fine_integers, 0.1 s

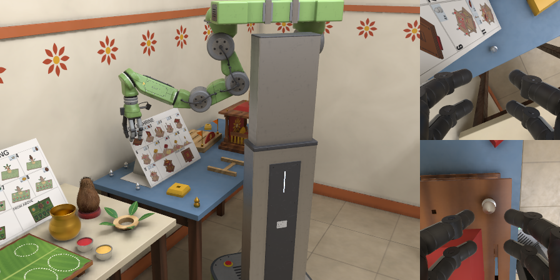R 578 -265 288, 1 -2 -100, -74 -68 0, 30, tips 19 -23 147, 18 23 147, -18 22 146, -18 -23 146. L 182 563 256, 0 0 -100, -97 -24 0, 37, tips 19 27 147, 18 -26 147, -18 -26 147, -18 26 147. Base. Camera -1645 737 895, 90 -26 -34, -28 -96 0
57797,-26492,28832,28655,-12563,270,2969,1879,-2296,14680,1842,2273,14671,-1842,2247,14640,-1842,-2268,14636,18170,56326,25620,24753,-19317,21,3691,1877,2651,14702,1842,-2639,14689,-1842,-2606,14656,-1842,2603,14668,0,0,0

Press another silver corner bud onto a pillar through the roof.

55837,-28322,29860,27869,-14178,265,2990,1880,-2287,14677,1842,2328,14667,-1842,2264,14637,-1842,-2279,14630,18582,56642,26102,24899,-18889,256,3424,1877,2456,14703,1842,-2540,14689,-1842,-2507,14656,-1842,2529,14664,2,1,-1
